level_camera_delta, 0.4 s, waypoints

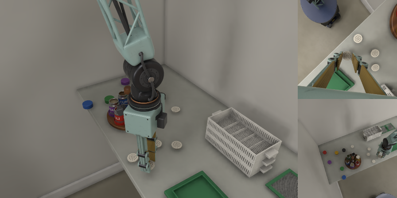R -19 625 544, 1 100 0, 36 0 93, 40. Camera 694, -2 57 82, 100 3 0

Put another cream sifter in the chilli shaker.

R435469567501472501490
